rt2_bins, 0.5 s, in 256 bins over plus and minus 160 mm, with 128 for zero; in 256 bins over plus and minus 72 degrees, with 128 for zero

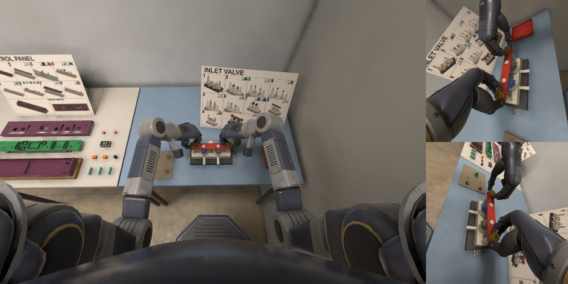R 454 -69 127, 1 0 -100, 43 90 0, 16, tips 17 30 124, 24 60 125, 5 61 126, -10 42 57, -22 41 51. L 451 86 128, 0 0 -100, -58 82 0, 16, tips 15 -30 124, 24 -60 125, 6 -62 125, -10 -42 57, -22 -41 51. Base. Head 0 62. Camera 97 0 818, 47 0 -88, 0 -100 0

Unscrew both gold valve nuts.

0 128 128 128 129 128 211 253 128 128 128 128 128 128 128 128 128 128 128 128 128 128 128 128 128 128 128 128 211 252 128 128 128 128 128 128 128 128 128 128 128 128 128 128 128 128 128 128 128 128
